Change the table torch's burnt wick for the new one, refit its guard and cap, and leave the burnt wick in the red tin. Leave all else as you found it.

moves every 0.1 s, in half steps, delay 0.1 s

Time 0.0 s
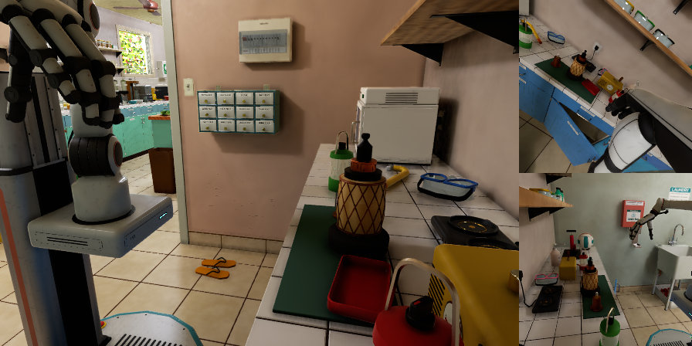C516 R429512368500600501597500476136t521485675i530648677m506649678r482650673l460647646e384461472

hold
B505499500
B517498500
B533496500
B546494499
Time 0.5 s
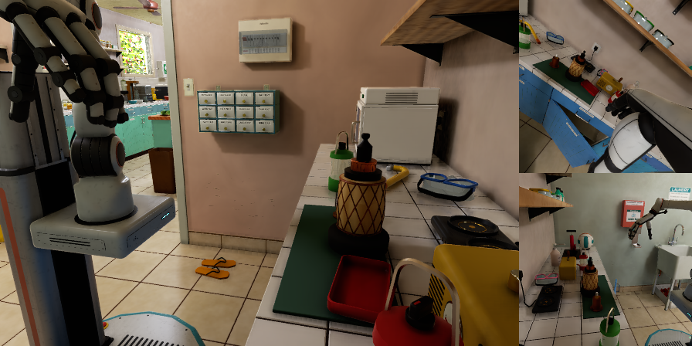C516 R432511366501600501597499476136t521484675i530648677m506649678r482650673l460647646e387461471

B551493499
R502500499 B550493500
B542494500
B530496500
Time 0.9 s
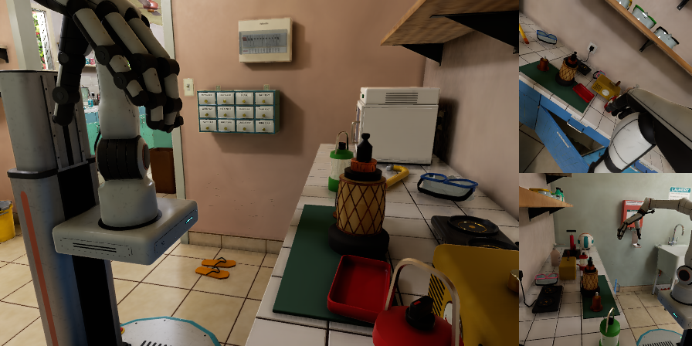C516 R454512357500600501597500475136t521484675i530648677m506649678r482650673l460647646e407461463

B514498500
hold
hold
hold
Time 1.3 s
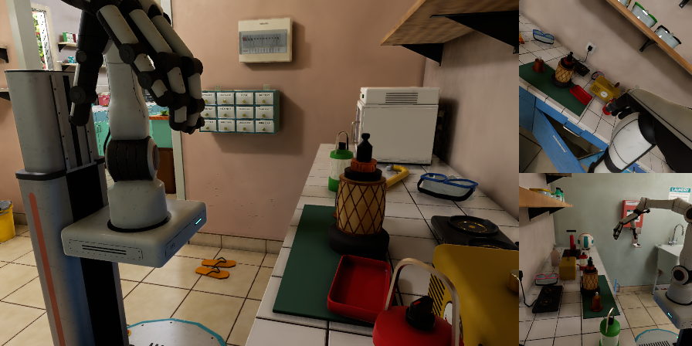C516 R459512355500600501597501476136t521484675i530648677m506649678r482650673l460647646e415461460

hold
hold
hold
hold
hold
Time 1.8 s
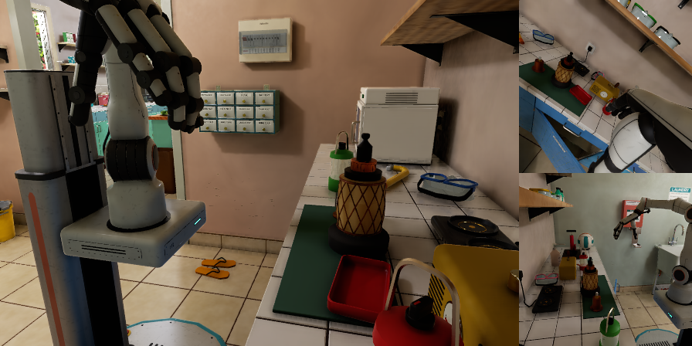C516 R459512355500600501597500475136t521484675i530648677m506649678r482650673l460647646e414461460

Ri501500500r500493501l500499500
Ri502500500m501500500r500461498l502479508
Ri503500500m503500500r502417467l507436502
Rr503421431l510414467
Rm502500500r503458429l506438435
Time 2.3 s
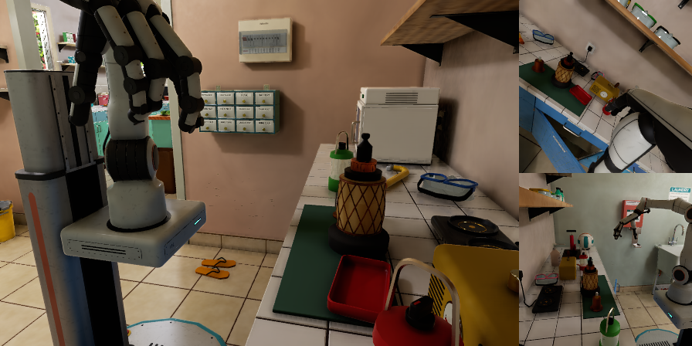C516 R459512355500600501597500475136t521484675i533648677m508649678r484579653l465597653e414461460

Rr501492459l503478443
Rr501500488l501499475
Rr500500497l501500496
R503498503t500504501i501493501m500496500r500500498l500501496
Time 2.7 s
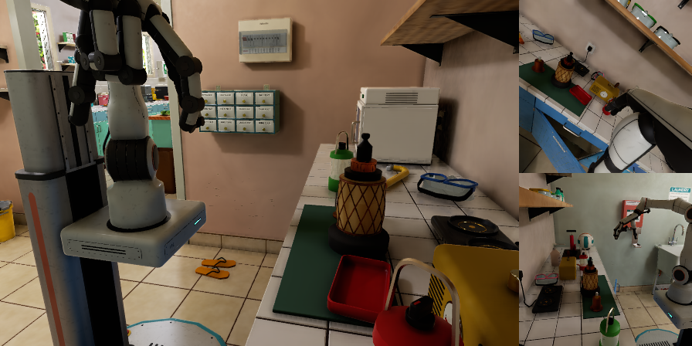C516 R459512355500600501597500475136t521484675i533648677m509649678r486557596l470554589e414461460

R514492508500502500500t500510501i501487501m500490500
R529484519500508500500t500511501i500487500m500488500
R551482532500514500500t500513500i500489500m500488500l501500499
R570482542498518501500t500512500i500488500m500488500
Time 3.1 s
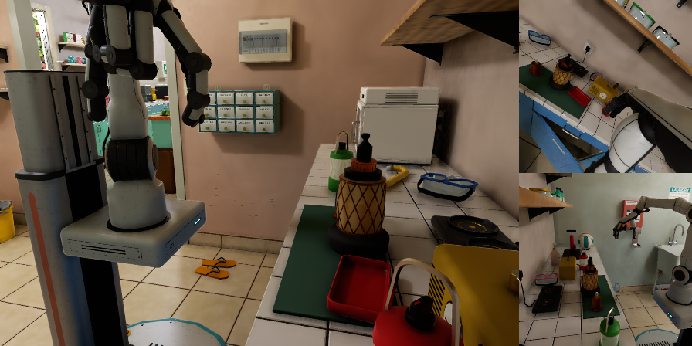C516 R463510358500600502596500471119t522495677i534634678m509638678r486557594l469555585e414461462

R583482547497522499500t500512500i500488500m500488500
R589484551499526498500t500513500i500488500m500488500
R589486553499528498500t500512500i500488500m500488500
R589488553499530496500t500511500i500488500m500488500
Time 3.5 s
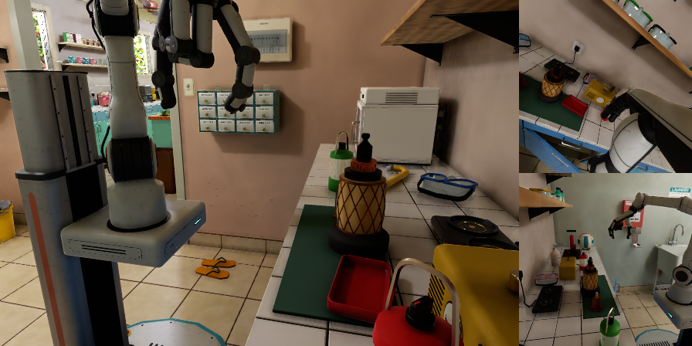C516 R481507368499600502589502454087t522512677i534618678m509622678r486557594l470555585e411461470

R589488553499532496500t500510500i500488500m500488500
R589490553499532496500t500510500i500488500m500488500
R589492551499532496500t500509500i500489500m500488500
R589492551499532498500t500509500i500495500m500490500
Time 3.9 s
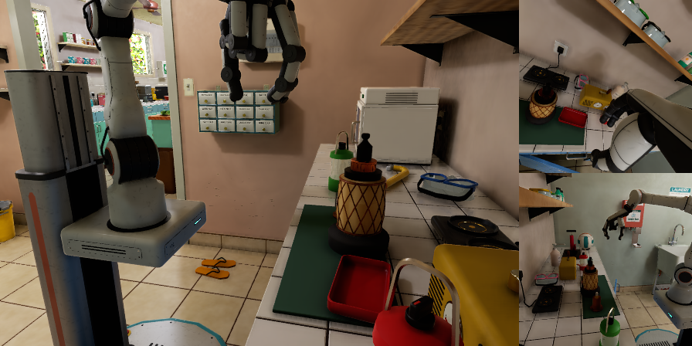C516 R501505379499600501575501434058t522525677i534602678m509606678r486557594l470555585e406462473

R591494553499532498500t500509500i500497500m500495500
R591496553499532498500t500501500i500498500
R589498553499532498500t501512498i499492499m500493498r500501497l500501498
R589500551501530497500t500502500i500500499m500499500r500501500l501500500
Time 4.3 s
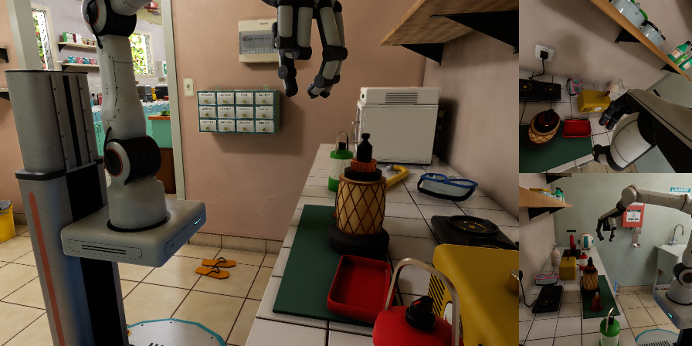C516 R521504391499600500556500417044t522533677i534597678m509599678r486557594l470555585e409461466

R588504550501528497500t500510498i500497499m500495499r500500499l500500499
R587508548502526499500t499497501i501504501m500503501r500500502l500500501
R583514547502524499500
R572520541502520499500
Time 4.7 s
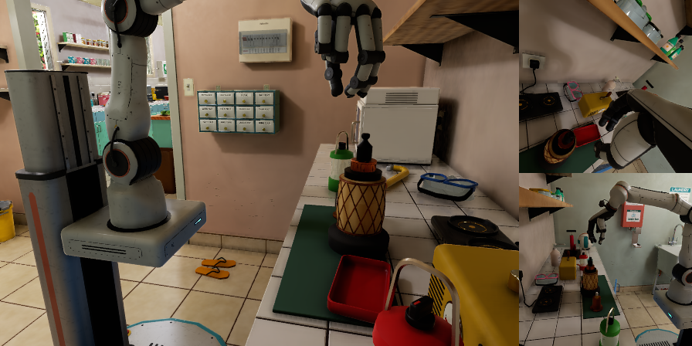C516 R541505402500600500537500407036t521539676i534596678m509596677r486557593l469556584e424461460

R550524530502512499500i500501500
R528524517500506500500
R509516507
R500510500502502499500
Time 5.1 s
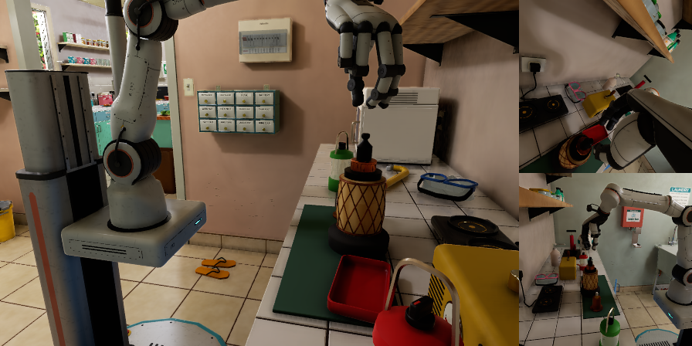C516 R551510408499600499528499404041t521536677i534597678m509598678r486557594l469556585e436464458

R497506499
R497506499
hold
hold
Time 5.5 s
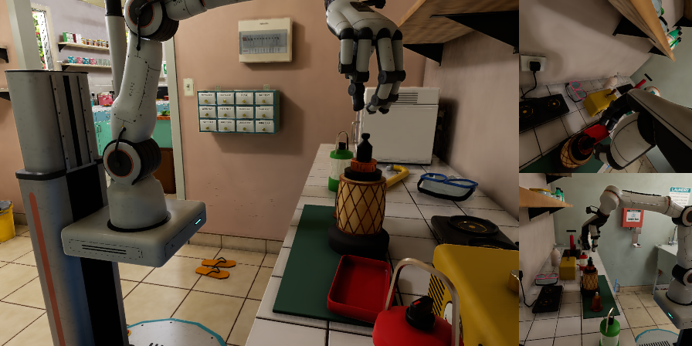C516 R551512408500600500527500404041t521536677i534597678m509598678r486557594l469556585e437464458

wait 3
R496498500
hold
R496498500
hold
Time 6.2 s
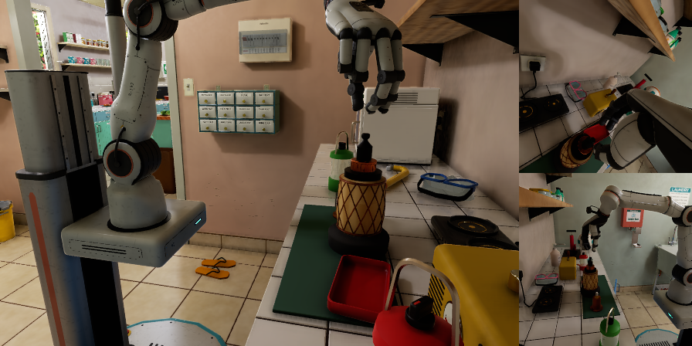C516 R551512407500600500527500404041t521536677i534597678m509598678r486557594l469556585e436464458

hold
R497510499t500501500i500499500m500499500
R496526500
R496538500
R496542500
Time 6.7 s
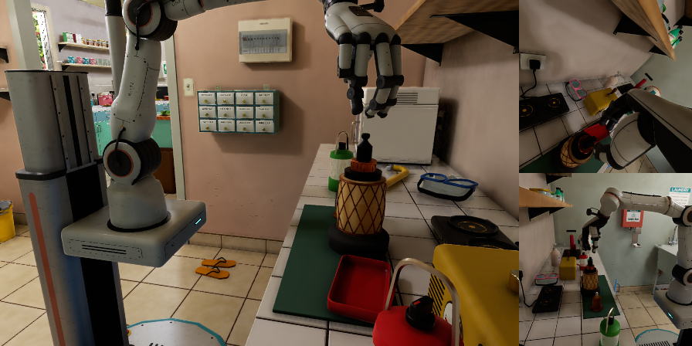C516 R550515407500600500527500404039t521536677i534597678m509597678r486557594l469556585e436463459

R497546499
R497544499
R498540501
R498538501
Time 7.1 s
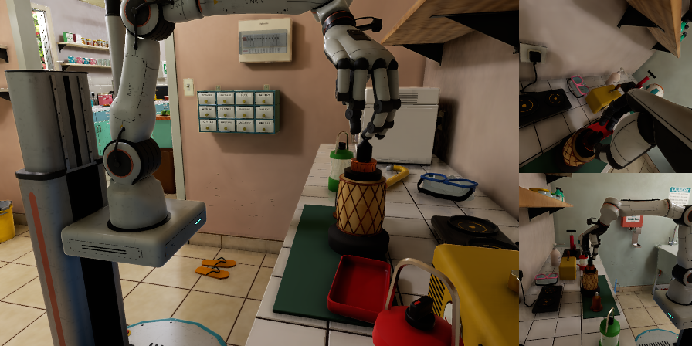C516 R550525407499600500527500404039t521537677i534596678m509597678r486557594l469556585e435463459

R497534499
R497526499
R498512501
R498502501
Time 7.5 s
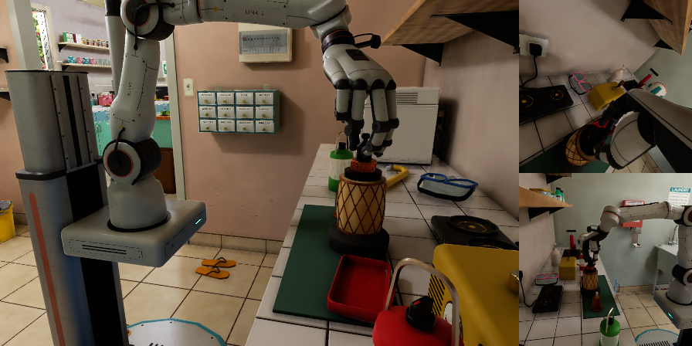C516 R550532407500600500527500404039t521537677i534596678m509597678r486557594l469556585e435463459

hold
Rt500503500i500497500m500497500
Rt500505500i500495500m500495500
Rt500505500i500495500m500495500
Rt500505500i500495500m500495500
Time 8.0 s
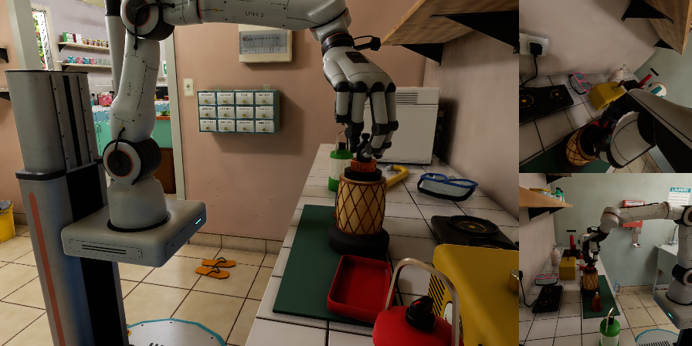C516 R550533407500600500527500404033t521539677i534594678m509594678r486557594l469556585e435463459

Rt500504500i500495500m500495500
Rt500504500i500494500m500495500
Rt500505500i500499500m500495500
Rt500501499i499498499m500500499
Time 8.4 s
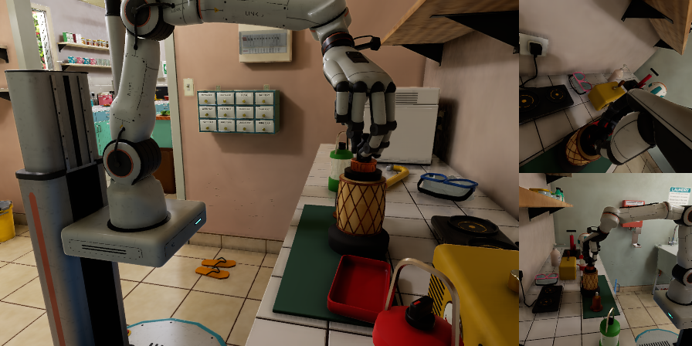C516 R550533407500600500527500404024t521544677i534589679m509588678r486557594l469556585e435463459

Rt501514496i498491497m500494497r500500498l501500498
Rt502525492i498486496m500489495r500500496l501501496
Rt502526491i498485495m500488495r500500496
Rr500500496l501501496
Rt502527491i497485495m499488495r500500496l501501497
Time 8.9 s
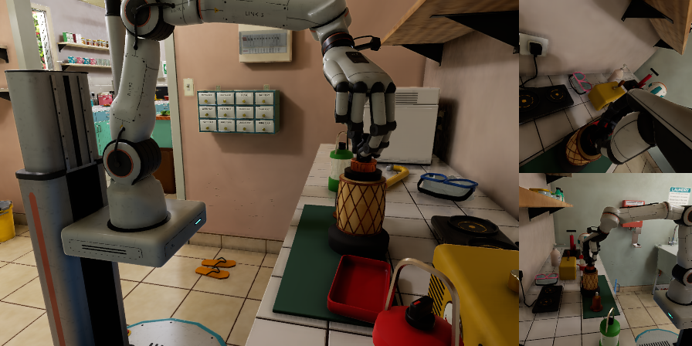C516 R550533407500600500527500404019t522546676i534587678m509586677r486557590l470557581e435463459

Rt503530489i497483494m499486494r500501496l501501497
Rt502525492i497486496m499489496r500501496l500501497
Rr500501496l500500497
R497492499r500501496l500501497
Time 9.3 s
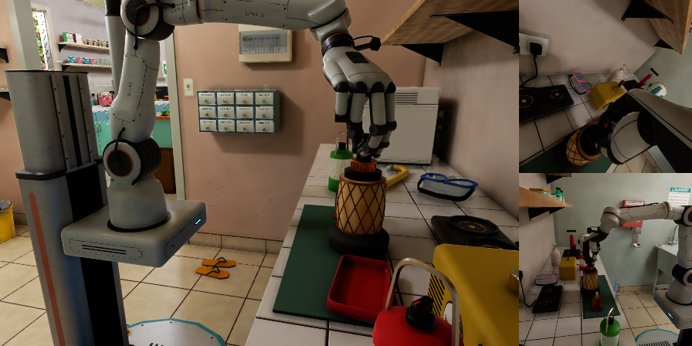C516 R550533407500600500527500404019t521546676i535587678m508586677r486558585l470558577e435463459

R496486500r500501496l500501497
R496480500t503527491i497484495m500488495r499501497l500501497
R498482501t503525491i497485495m500489495r499502498
hold
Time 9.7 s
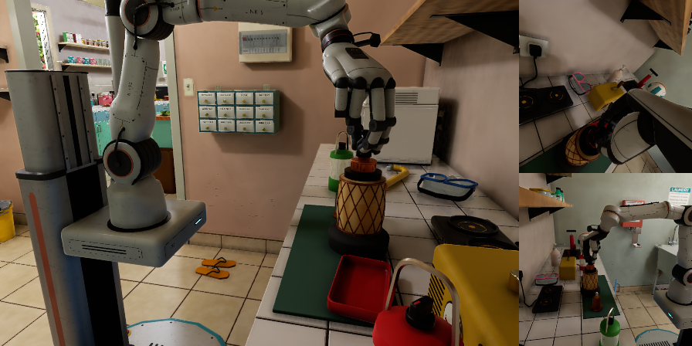C516 R550531407500600500527500404019t521547676i534587679m508586678r486559581l469559574e434463459

R497496499r500502499
R497498499
hold
R498496501t503522493i497487496m500490496
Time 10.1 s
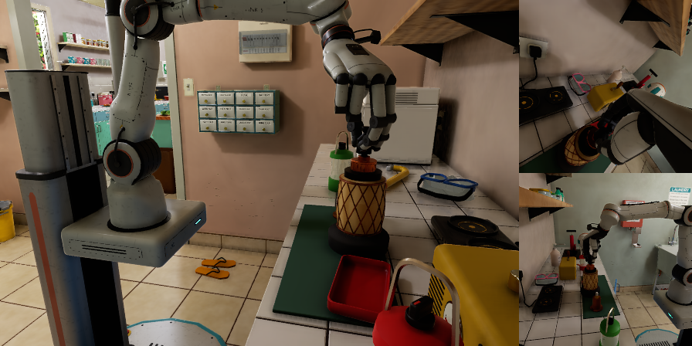C516 R550530407500600500527500404019t521547676i534587678m508586678r486561579l469559572e434463459

R497484499t503519494i498488496m500492496
R496470501t503516495i498490496m500493497
R485458510500504500500t502514496i498490497m500494498
R470458522500510500500t502513496i498491497m500495498
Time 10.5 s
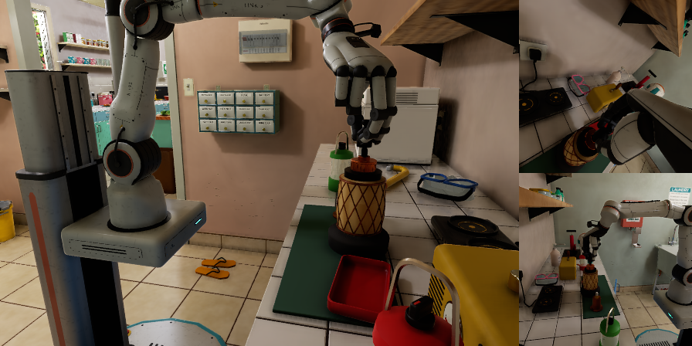C516 R550525408500600500527500404020t521546676i534587678m509586677r486561579l469559572e434463459

R449480541500520500500
R433512554500528500500t502514496m500494497
R433546554500534500500t503516495
R443572546501538502500
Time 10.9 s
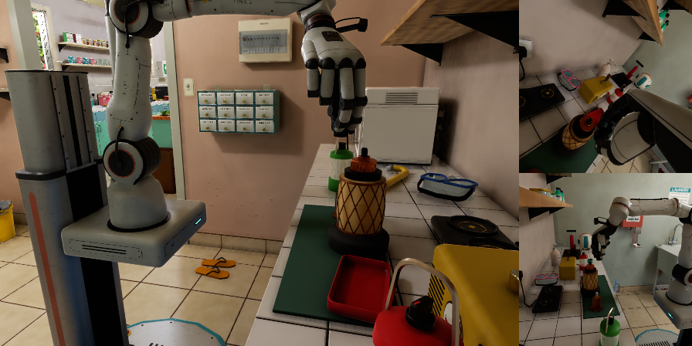C516 R538524417501600499510499401020t521546676i534587678m509586677r486561579l469559572e427462461

R458590536501540504500t502516496
R468598528501540504500t502515496
R476604520501540504500m500494498
R480604514501540502500
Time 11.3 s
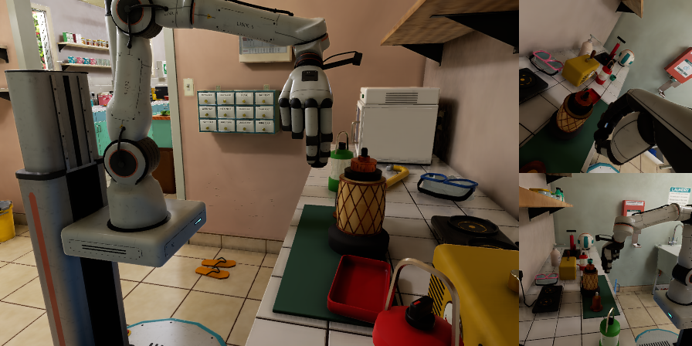C516 R530543424501600499480499402020t521546676i534587678m509586677r486561579l469559572e427462462

R487604510501538502500
R490600506501536502500
R493594505501530502500
R494580502501522502500
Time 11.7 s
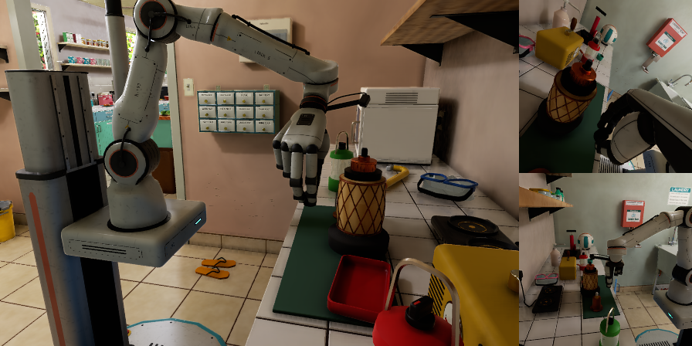C516 R527566426500600498453498412020t521546676i534587678m509586677r486561579l469559572e440464462

R496560500500514500500
R497538499500508500500
R498524501
R500514500
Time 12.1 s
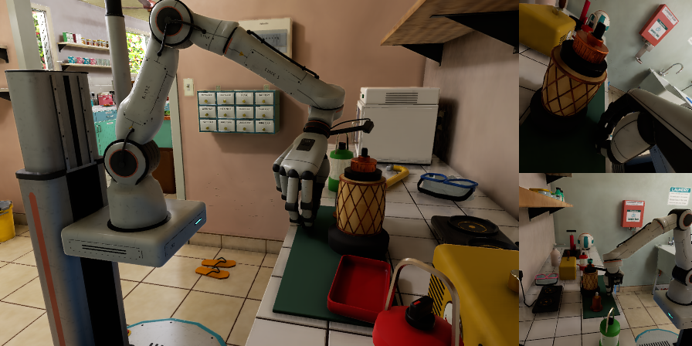C516 R527578427499600498444497417020t521546676i534587678m509586677r486561579l469559572e449468462

R497508499t502510498i499493498m500496499
hold
Rt502512497
Rt502514496i498492498m500495498
Rt502511497i498494498m500496498
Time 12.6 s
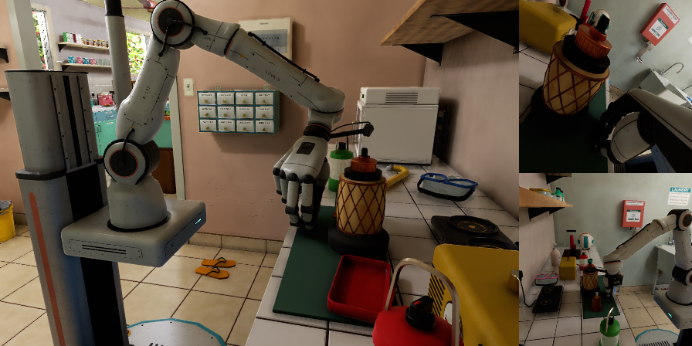C516 R527580427499600498444498417020t521545677i535587678m509586678r486561579l469559572e450468462

Rt500503499i499498499m500499499
Rt500499500i501500500m500501500
Rt500498500i500501500m500501500
Rt500498500i500502500m500502500
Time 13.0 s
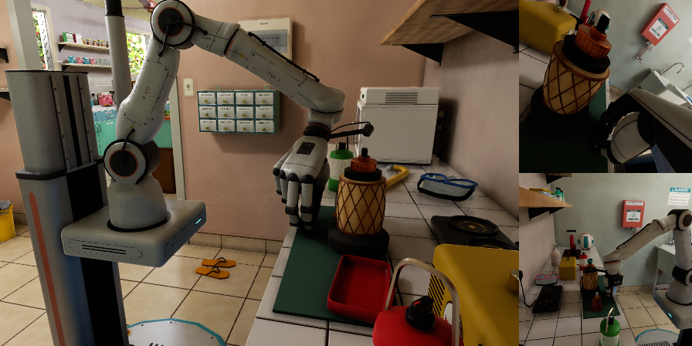C516 R527580427499600498444498417022t521544676i535588678m509587677r486561579l469559572e450468462

Rt500498500i500503500m500503500
Rt500495500i500506500m500507500r500499502l500499502
hold
Rt500497500i499502500r500497508l501497507
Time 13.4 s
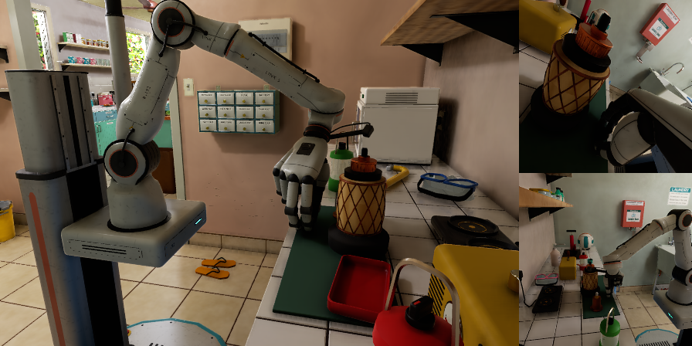C516 R527580427499600498444498417029t521541676i535592678m509591677r486561580l469559573e450468462

Rr500498506l501498504
R498496501t500498500i499502500m500502501l501498507
R498484501t500492500i500508500m500508501r500500503l501499506
R497470499t500489500i500511500m500511500
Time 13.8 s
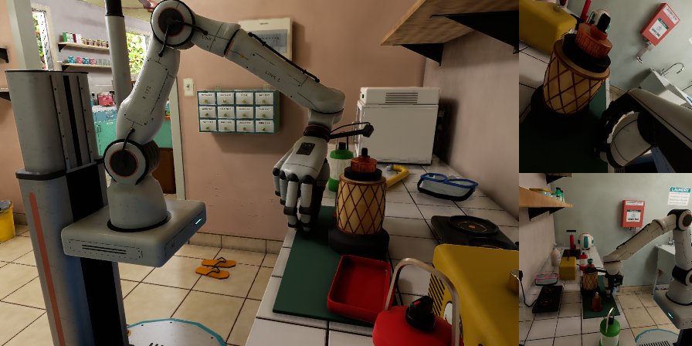C516 R527580427499600498444498417036t521538676i534595678m509595678r486558587l469556579e450468462

R497456499r500500503
R497446499r500500503l500500501
R497438499r500500503
R495434498r500500503
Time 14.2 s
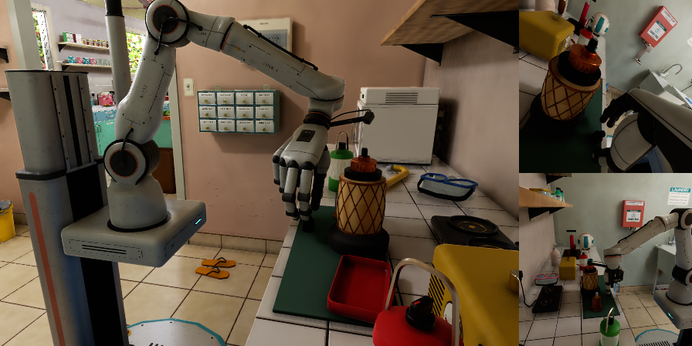C516 R527571427499600498444498417057t521528676i534606678m509606678r486558591l470555584e446467462

R486422497r500499502
R481410495502500499500
R485402489
R496402480
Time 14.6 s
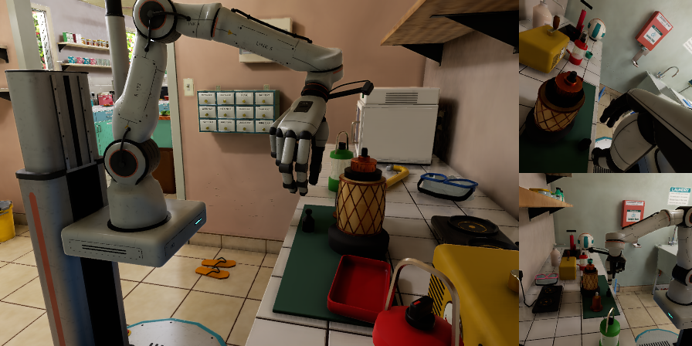C516 R524554426500600499444499417058t521527676i534606678m509606678r486557594l469555584e438464462

R516408470
R534420461
R554432456
R567444452500500500500
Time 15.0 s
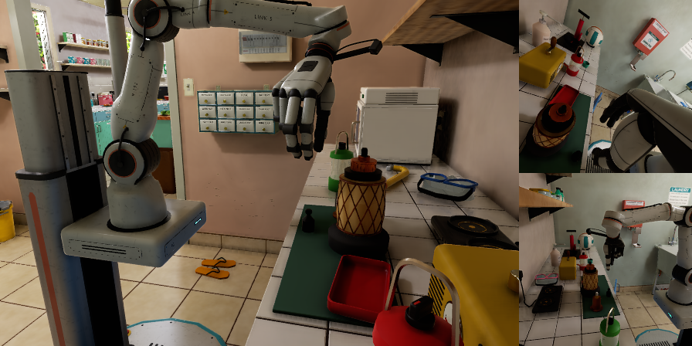C516 R528534421500600499444499417058t521527676i534606678m509606678r486557594l469555584e439464461

R576458453
R574470454499500498500
R561484463
R542498475
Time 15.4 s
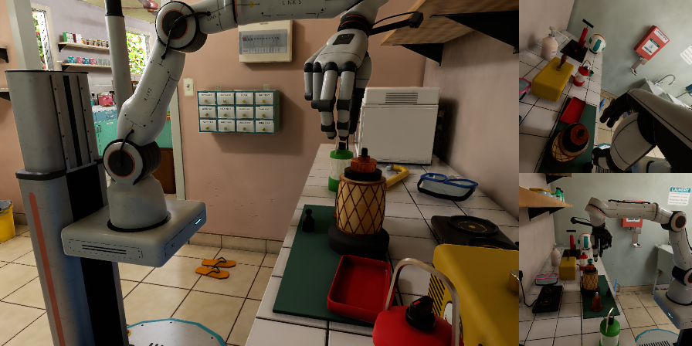C516 R544523411499600500444500417058t521527676i534606678m509606678r486557594l469555584e456472457

R523504487
R509506495
R501506497
R500506500
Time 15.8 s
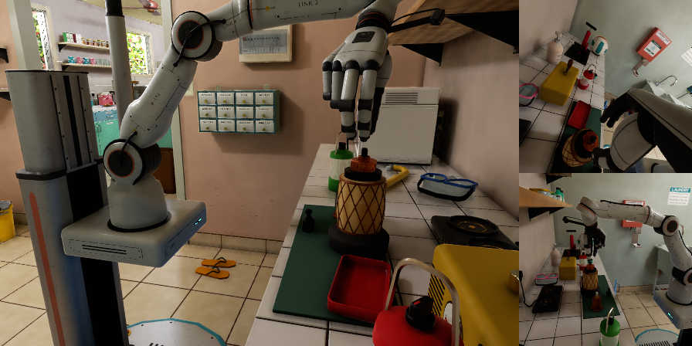C516 R550524407500600500444500417058t521527676i534606678m509606678r486557594l469555584e463476455

R498504501
hold
hold
hold
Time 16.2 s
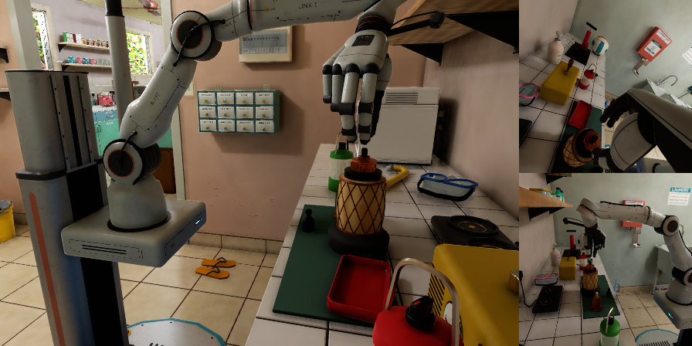C516 R550525407500600500444500417058t521527676i534606678m509606678r486557594l469555584e463476455

R499510498t500502500i500498500m500499500
R499522498t501510499i499494499m500496499r500501498l501501498
R499532498t500503500i500498500m500499500r499500500l501500500
R499534498t501510498i500495499m500495499r500500498l501500498
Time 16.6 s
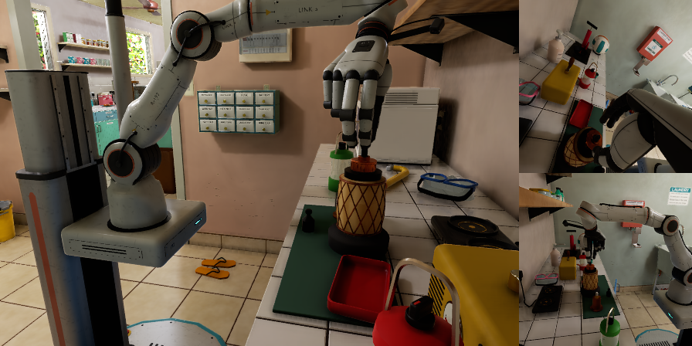C516 R550529407500600500444500417049t522533676i533602678m509604677r486557593l470556583e463476455

R499534498t500496501i500502501m500500501r500500501l500500501
R500530500i500502500
R498526501l500500502
R496522501
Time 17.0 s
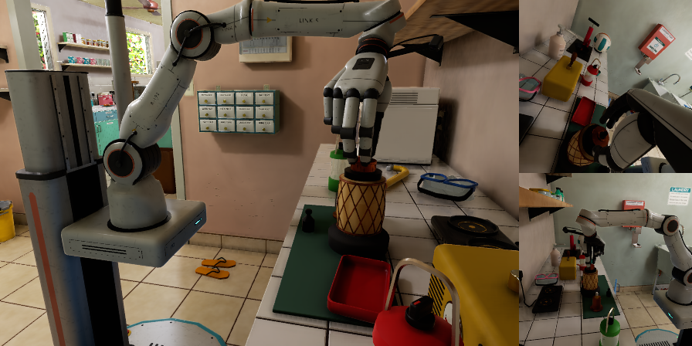C516 R551536407500600500444500417052t522530677i533603678m509603678r486557594l470556584e463475455

R497512499
hold
hold
Rt500505500i500498500m500497500
Rt500507500i500496500m500495500
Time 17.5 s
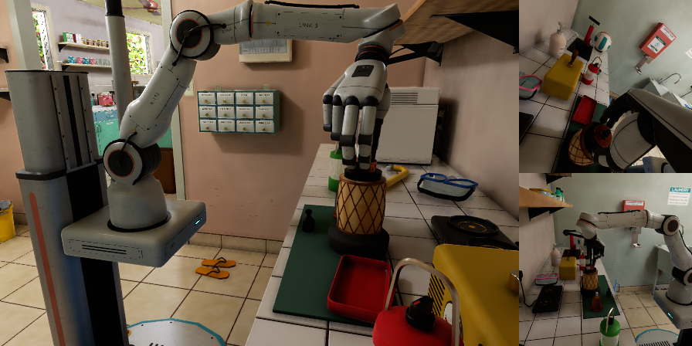C516 R551539407500600500444500417053t521530677i533603678m509603678r486557594l470556585e462475455

Ri500496500m500495500
Rt500501500i500496500m500495500
Ri500496500m500495500
Ri500496500m500500499
